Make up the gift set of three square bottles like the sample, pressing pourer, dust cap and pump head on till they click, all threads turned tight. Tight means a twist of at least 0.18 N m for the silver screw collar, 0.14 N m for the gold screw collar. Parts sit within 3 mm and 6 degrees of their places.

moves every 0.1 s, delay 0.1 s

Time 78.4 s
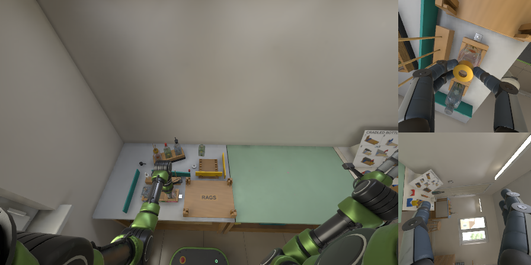C548 R658612317580496559497400498126t500425646i512574647m488574647e563656247 L455732342495598521520521404028t500523645i512480646m488477647e447655264

L497500499499574500500t500488496i500510497m500511496
L497500499500574500500t500489497i500508498m500510497
L497500500500575500500t500488496i500509497m500511496
L497500500500575500500t500489497i500508498m500510497
L497500500500575501500
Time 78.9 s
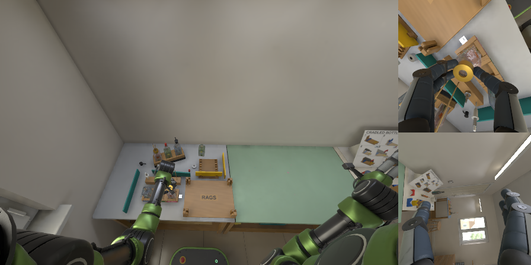C548 R658612317580496559497400498126t500425646i512574647m488574647e563656247 L454732343517598513424521438028t500524645i512480646m488477646e447655263

L498499501500575501500
L498499501500575501500t500488497i500510497m500511497
L499500501500575501500t500489497i500508497m500510497
L499500501500574501500t500487496i500509497m500511496
L499499502501572500500t500488497m500510497
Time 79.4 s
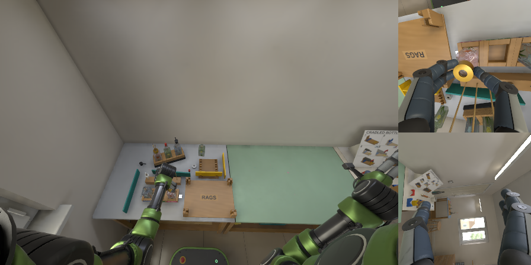C548 R658612317580496559497400498126t500425646i512574647m488574647e563656247 L454732343520598493407521531028t500524645i512480646m488478646e447656258

L499499501501566500500t500489497i500508498
L499499501501558500500
L500499501501543500500
L499499501501527500500
L499499500
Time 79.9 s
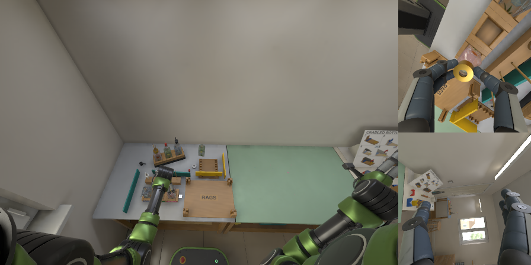C548 R659612317580496559497400498126t500425646i512574647m488574647e563656247 L454732343509598481457521588028t500524645i512480646m488478646e446656255

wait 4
Lt500494499i500504499m500505499
Lt500501500i500501500m500501500
Lt500501500i500498500m500499500
Lt500502500i500497500m500497500
Lt500503500i500496500m500496500
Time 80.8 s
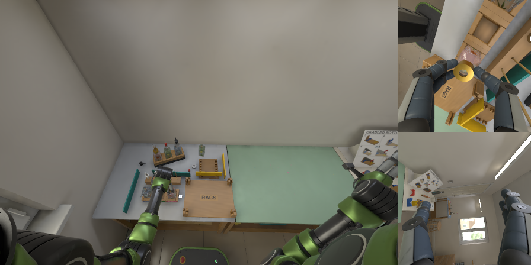C548 R658612317580496559497400498126t500425646i512574647m488574647e563656247 L454732344508598481463521591031t500526645i512479647m488477647e446656254

Lt500506500i500491500m500493500
Lm500493500
Lm500496500
Lm500499500
hold
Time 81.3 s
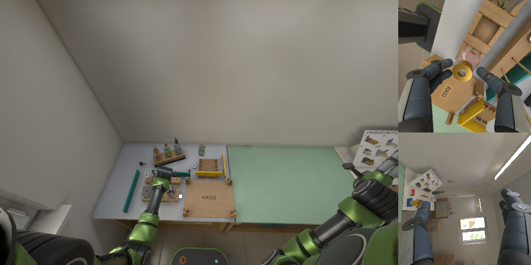C548 R658612317580496559497400498126t500425646i512574647m488574647e563656247 L454732344508598481463521591046t500532645i512469647m488468647e446656254

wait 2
L499500499500491500500
L499500498500476500500
L499500498500458500500
L498499498500443500500
L498499498500434500500
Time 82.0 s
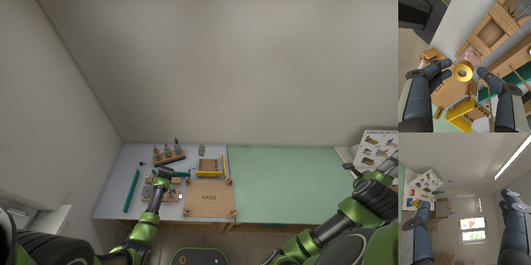C548 R658612317580496559497400498126t500425646i512574647m488574647e563656247 L454732343513598483441521578046t500532645i512469647m488469647e446656255

L498499498500429501500
L498499498500427501500
L499499497500426501500
L499499497500426501500
L499499497500426501500
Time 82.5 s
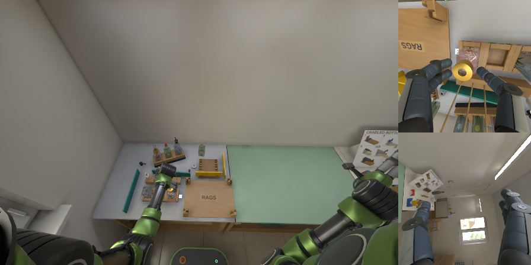C548 R658612317580496559497400498126t500425646i512574647m488574647e563656247 L454732343521598500402521497046t500532645i512469647m488469647e447656259

L500499497500426501500
L500500497500426501500
L501499498500426501500
L501499498499426500500
L501499497499426500500
